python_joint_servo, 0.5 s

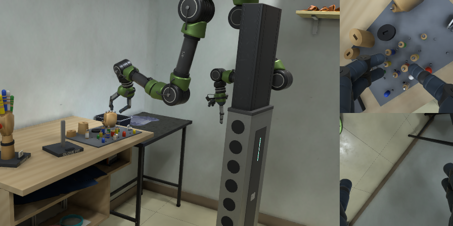R joints -1 -45 139 0 -107 36, 208 -270 134, 33 -37 -87, 76 -43 48, 126, tips 0 -75 146, 12 74 147, -12 74 147. L joints 1 6 104 23 -110 50, 552 199 156, 46 11 -88, -57 -72 -39, 33, tips 0 25 145, 12 -25 147, -12 -25 147. Torso joints 827. Base. Camera -730 1457 552, 58 -79 -22, -79 -60 7
right.servo_j([-0.020, -0.781, 2.421, 0.004, -1.876, 0.625])
right.gripper.move(0.126)
right.move_thumb(0.000, -0.075, 0.146)
right.move_index(0.012, 0.074, 0.147)
right.move_middle(-0.012, 0.074, 0.147)
left.servo_j([0.009, 0.100, 1.820, 0.410, -1.914, 0.875])
left.gripper.move(0.033)
left.move_thumb(0.000, 0.025, 0.145)
left.move_index(0.012, -0.025, 0.147)
left.move_middle(-0.012, -0.025, 0.147)
torso.move(0.827)
base.move(0.000, 0.000, 0.000)

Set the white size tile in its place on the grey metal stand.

left.servo_j([-0.158, 0.300, 1.432, 0.370, -1.973, 0.805])
left.move_thumb(0.000, 0.026, 0.145)
left.move_index(0.012, -0.024, 0.146)
left.move_middle(-0.012, -0.024, 0.146)
